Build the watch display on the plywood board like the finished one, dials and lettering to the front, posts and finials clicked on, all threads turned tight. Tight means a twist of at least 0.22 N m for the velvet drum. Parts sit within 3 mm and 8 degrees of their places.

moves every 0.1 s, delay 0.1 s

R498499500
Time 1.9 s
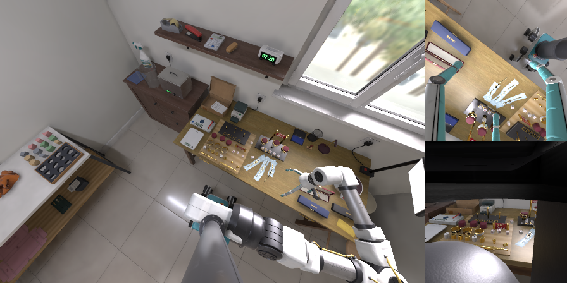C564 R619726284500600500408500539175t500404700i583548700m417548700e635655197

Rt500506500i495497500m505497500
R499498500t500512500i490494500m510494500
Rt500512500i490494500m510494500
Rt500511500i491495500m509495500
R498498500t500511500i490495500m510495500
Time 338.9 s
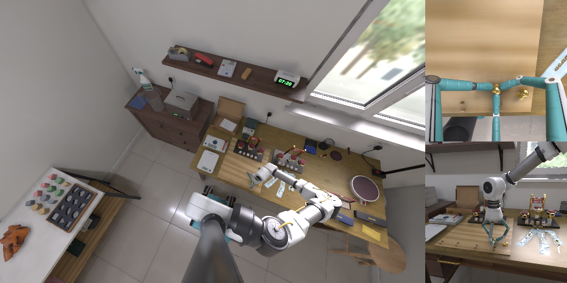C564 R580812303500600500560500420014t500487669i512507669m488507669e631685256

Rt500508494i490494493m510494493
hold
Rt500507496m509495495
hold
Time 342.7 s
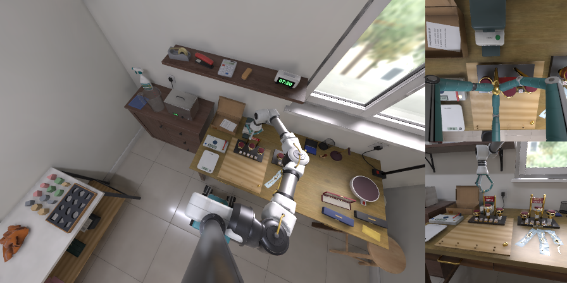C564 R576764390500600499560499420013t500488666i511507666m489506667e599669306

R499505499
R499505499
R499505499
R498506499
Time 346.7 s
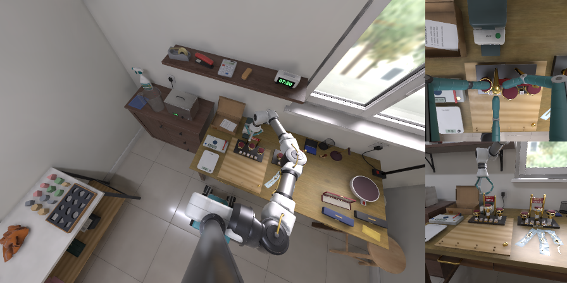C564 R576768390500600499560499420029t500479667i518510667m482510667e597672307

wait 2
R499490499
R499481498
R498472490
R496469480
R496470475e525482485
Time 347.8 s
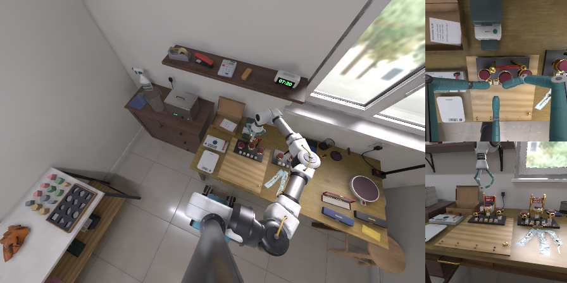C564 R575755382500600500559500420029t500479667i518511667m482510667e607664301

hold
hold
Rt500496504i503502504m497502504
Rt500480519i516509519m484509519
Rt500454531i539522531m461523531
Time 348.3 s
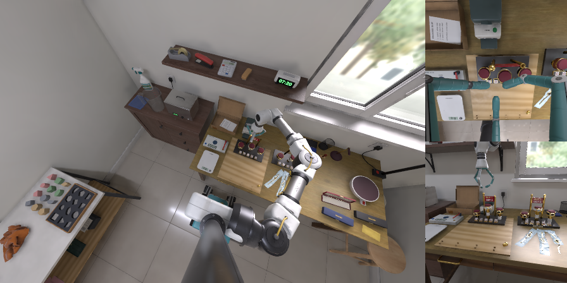C564 R575755381500600499560499420031t500478668i519511668m481511668e608663301

Rt500439526i548528527m452528527
Rt500450512i540524513m460524513
Ri527516501m473515501
Rt500490499
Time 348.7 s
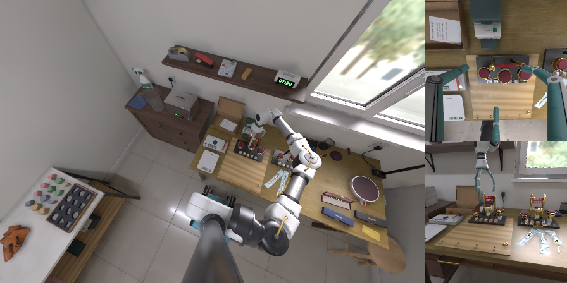C564 R575755381500600499560499420153t500413701i570541701m430541701e608663301

Rm494503499
hold
R500501492500499500500t500505500i495497500m505497500
R503505478500498501500t500511500i490494500m510494500
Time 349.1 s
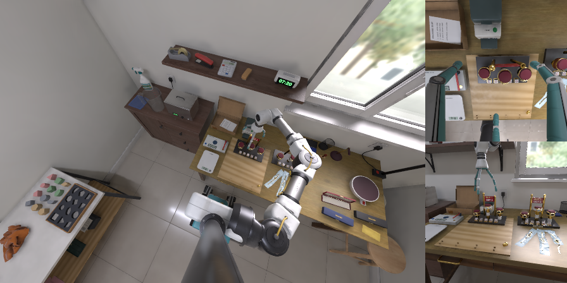C564 R575755381500600499560499420175t500404700i583548699m417548700e608663301

R507511462500497502500t500511500i490494500m510495500
R510515448499496502500t500511500i490494500m510495500
R512518440499495503500t500511500i490494500m510495500
R513520436499494503500t500511500i490494500m509494500
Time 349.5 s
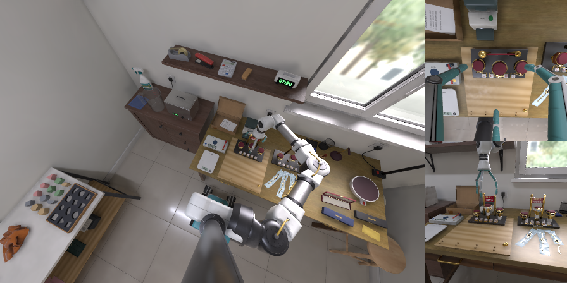C564 R578759369498600499563500422149t500419700i570540700m430540700e616665293

R513520435499494503500t500510500i490494500m509494500
R512520436499494503500t500511500i490494500m510494500
R512520436498495503500t500511500i490494500m510495500
R512520436499495503500t500510500i490494500m510495500
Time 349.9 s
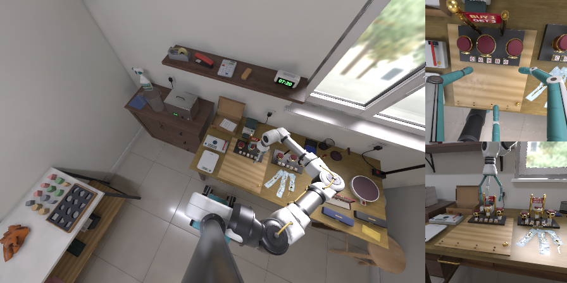C564 R582766347495600498568502427119t500433700i556533700m443533700e627667277

R512519436499495503500t500511500i490494500m510494500
R512519436499494503500t500511500i490494500m510494500e520501447
R512520436499494503500t500511500i490494500m510494500e517499447
R512520436499494503500t500511500i490494500m510494500
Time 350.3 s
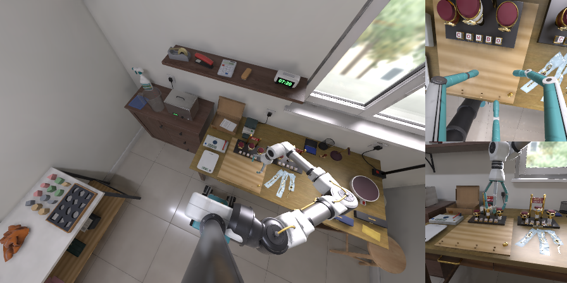C564 R586773326492600497572504431091t500448700i544525699m455526700e635668259

R513520436499495503500t500512500i490494500m510494500
R512520436499495503500t500512500i490494500m511494500
R511520442499495502500t500512500i489494500m511494500
R508519454499496502500t500513500i489494500m511494500
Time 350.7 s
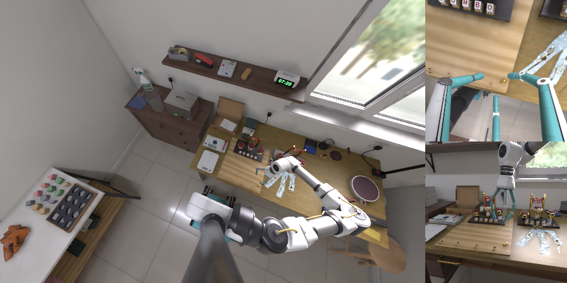C564 R591780304489599496576506436061t500463700i531518700m468519700e639668241

R505515470t500513500i489494500m511494500
R502509485t500504499i496498499m505497499
R500503494500499500500t500508497i490494497m510494497
Rt500503500i498499500m503498500
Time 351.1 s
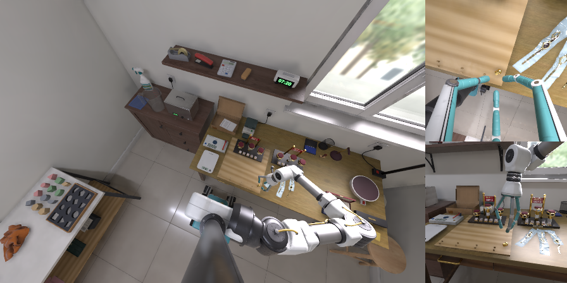C564 R592785295487599495578507438036t500475699i521512699m479512699e639668232

Rt500505500i496498500m504497500
Rt500498502i502501502m498501502
R499501500t500499501
R499509500t500499500
R499520501500499500500
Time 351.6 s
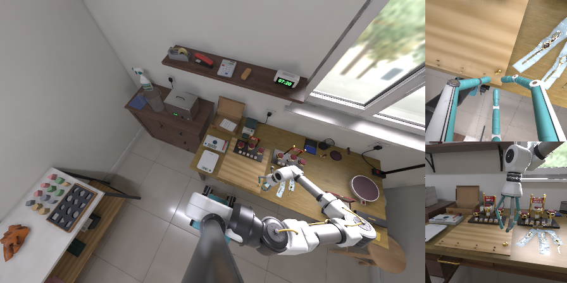C564 R592785295487599495578507438029t500478700i518510699m482510700e639668232

R499530501500498500500
R499535501500498500500
R499536501500498500500e496514515
R499533501500498500500
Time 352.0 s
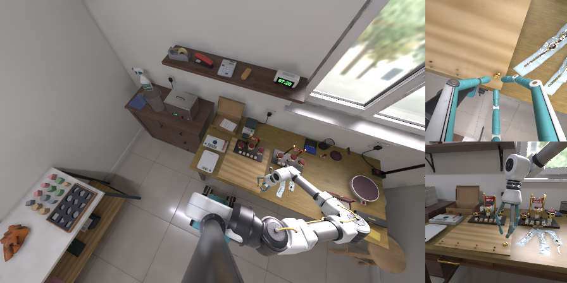C564 R593794295487599494579507440030t500478699i518510700m482510700e638672235

R499528501
R499521500
R499513499
hold
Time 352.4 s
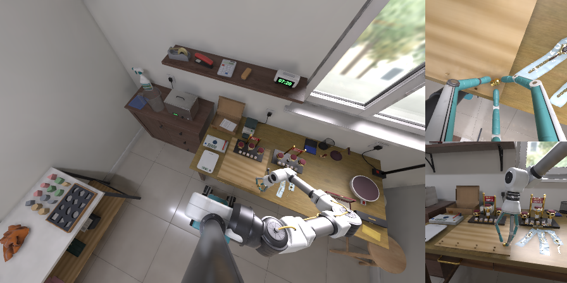C564 R593804295487599494581507441030t500478699i518510700m482510700e637676240

hold
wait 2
Rt500504500i495497500m505497500
hold
Rt500504501i495497500m505497500
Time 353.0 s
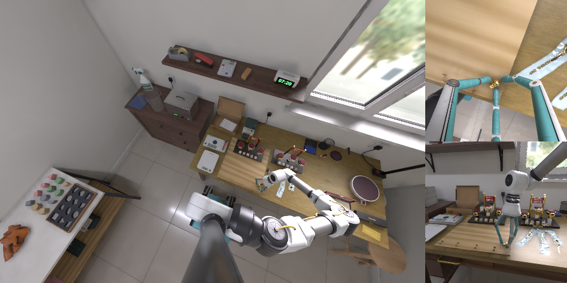C564 R593806295487599494581507441028t500479699i517510700m482510700e637677240

Rt500504501i495497500m505497500
Rt500505500i495497500m505497500
Rt500507500i499500500m506497500
Rt500504498i495498498m505497498
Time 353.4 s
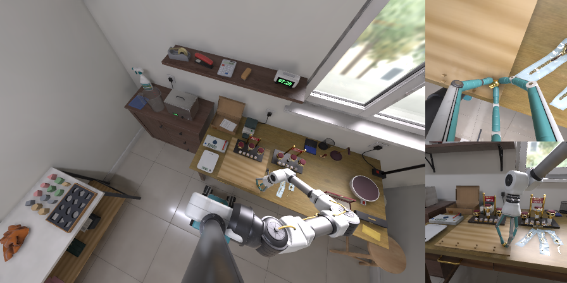C564 R593806295487599494580507441016t500485700i512507700m488507700e637677240

Rt500509497i488493495m512493495
Rt500513494i481489492m518489491
Rt500514495i480489492m519488491
hold
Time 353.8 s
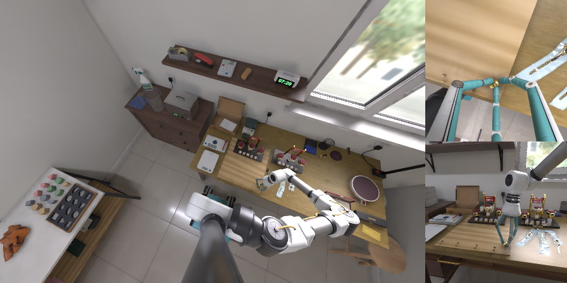C564 R593806295487599494580507441013t500486699i511506700m489507700e637677240

hold
Ri481490492
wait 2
R498494502501499499500
R498487507503499497500
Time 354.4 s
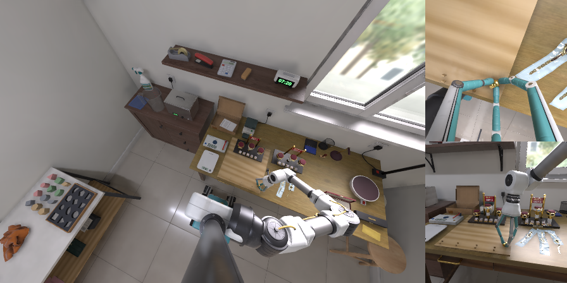C564 R593806295487599494581507441013t500487699i511506700m489506700e637677240

R497479520508497492500
R497474533513496487500
R495470544517494482500
R495467551520493479500
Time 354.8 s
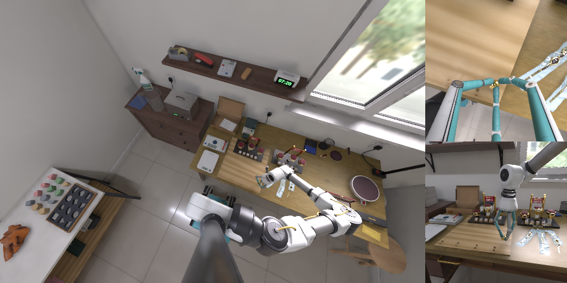C564 R593801301494600501583506444013t500487699i511506700m489506700e637675241

R495466554521493477500
R496466556521493477500
R496466557520493476500
R496467557520494476500e487507539
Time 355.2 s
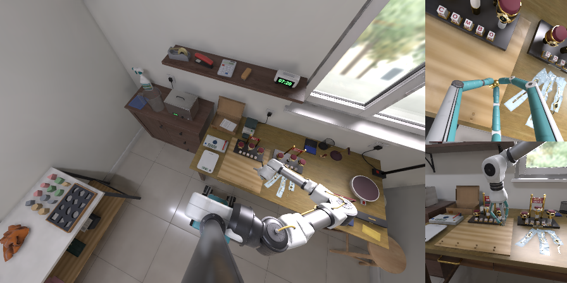C564 R594788323521594528588495452013t500487699i511506700m489506700e636675250

R495467556520494476500e484508541
R495468555519495476500e481508543
R494472550517495478500e477494554
R495475545515496479500e469470573
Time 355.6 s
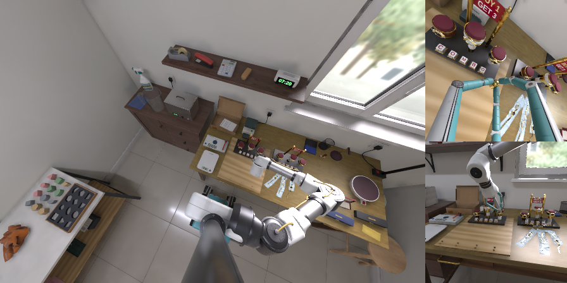C564 R594777344542576549587481455013t500487699i511506700m489506700e631677264

R497476542514497480500e457453586
R499474546515497478500e441450591
R500472551516497476500e429460584
R500470555516497474500e425474571
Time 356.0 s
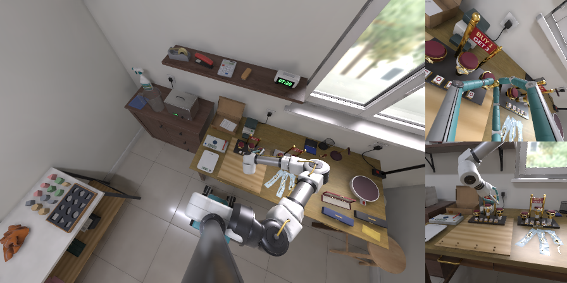C564 R594768360555555563583468455013t500487699i511506700m489506700e617666291

R500471555516498474500e427488556
R499477547514499478500e439501539
R498485535511500484500e452508526
R498493519506500490500
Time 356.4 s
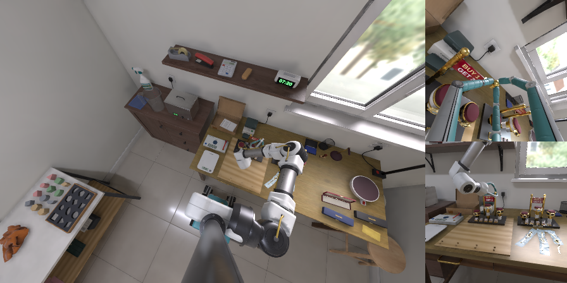C564 R596757378565525572573454450013t500487699i511506700m489506700e594660312

R499497508t500512496i480491491
hold
hold
hold
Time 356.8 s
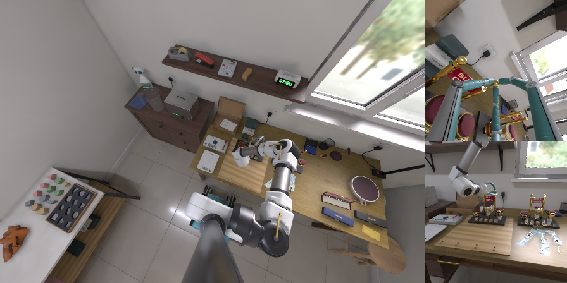C564 R597756381566519573570451448013t500487699i510507699m489506700e587661315

hold
R498500499
R497502499i482490492m520490491
R497504499
R497504500
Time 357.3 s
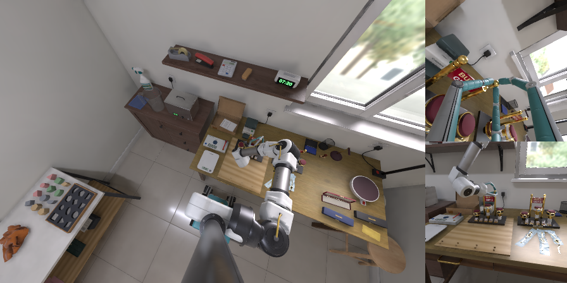C564 R596756381566519573571451448013t500487699i510506699m489506700e587662315

R498505500
R499505499
R499506499e496505501
R499506499
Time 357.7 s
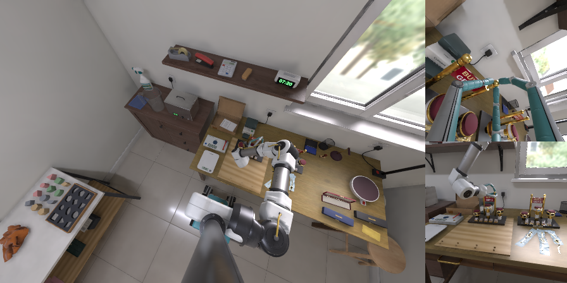C564 R596758381566519573571451448013t500487699i511506699m490507700e586663315

hold
R498502499
hold
hold
